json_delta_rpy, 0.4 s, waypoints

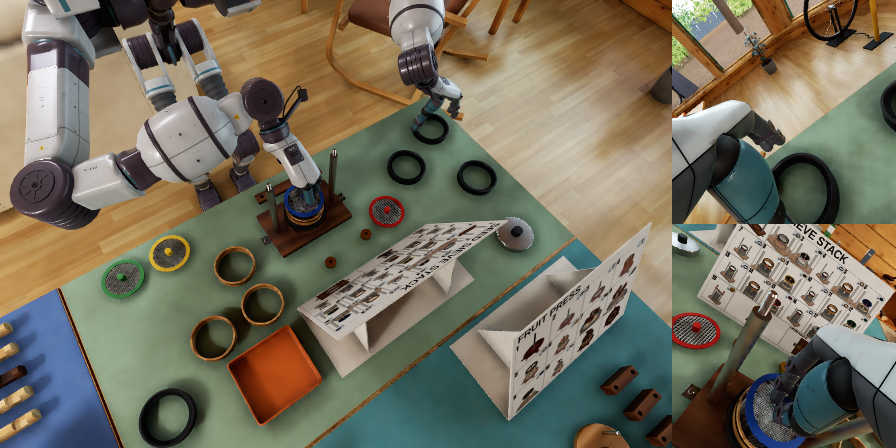R 691 91 126, 0 0 -100, 100 7 0, 2, tips 21 48 153, 34 66 155, 8 75 154. L 610 586 56, -1 -1 -100, -3 -100 1, 119, tips 21 14 152, 33 -128 154, 9 -130 155. Base. Camera 1147 -133 937, -37 27 -89, 51 86 5

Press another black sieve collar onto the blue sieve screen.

{"right": {"position": {"x": -1.1, "y": 0.6, "z": -18.8}, "grip": 0.00, "thumb": {"thumb_x": 2.0, "thumb_y": 13.9, "thumb_z": -4.4}, "index": {"index_x": -1.6, "index_y": -6.3, "index_z": -2.7}, "middle": {"middle_x": -0.2, "middle_y": -8.1, "middle_z": -3.2}}, "left": {"position": {"x": -2.1, "y": -1.2, "z": -24.4}, "thumb": {"thumb_x": 0.3, "thumb_y": -0.5, "thumb_z": -0.2}, "index": {"index_x": 0.1, "index_y": -2.6, "index_z": -1.0}, "middle": {"middle_x": -0.1, "middle_y": 0.4, "middle_z": -0.1}}, "base": {"forward": -0.1, "left": 0.0, "turn_left": 0.0}}
